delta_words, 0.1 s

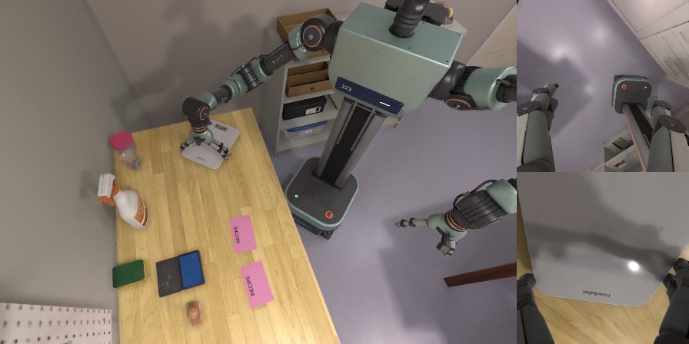R -211 895 592, -2 99 -11, 99 0 -16, 126, tips 0 -97 131, 12 96 133, -12 89 137. L 520 797 222, 0 100 0, -84 0 55, 126, tips 0 75 145, 12 -74 147, -12 -74 147. Camera 907, 1 87 49, 100 -1 0

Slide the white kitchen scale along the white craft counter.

R right 45 down 2 away 8 tipnear 1 cw 1t500524513i500493505m500487507 L near 1 tipaway 0
